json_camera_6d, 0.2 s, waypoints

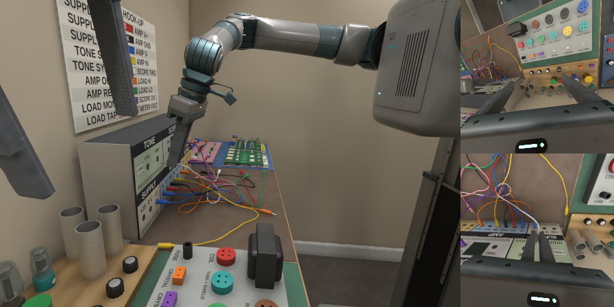R -142 18 625, -33 89 33, -20 27 -94, 11. L -137 -18 241, -3 81 58, -17 57 -81, 128. Base. Camera 367, 3 -96 -28
{"right": {"position": [-0.142, 0.018, 0.625], "rotation": [0.922, 0.375, -0.093, -0.204, 0.270, -0.941], "gripper": 0.011}, "left": {"position": [-0.137, -0.018, 0.241], "rotation": [0.985, 0.122, -0.120, -0.168, 0.568, -0.806], "gripper": 0.128}, "base": [0.000, 0.000, 0.000]}

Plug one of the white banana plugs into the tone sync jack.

{"right": {"position": [-0.154, 0.025, 0.600], "rotation": [0.936, 0.353, 0.006, -0.096, 0.272, -0.958], "gripper": 0.000}, "left": {"position": [-0.137, -0.019, 0.241], "rotation": [0.985, 0.115, -0.125, -0.169, 0.570, -0.804], "gripper": 0.128}, "base": [0.000, 0.000, 0.000]}
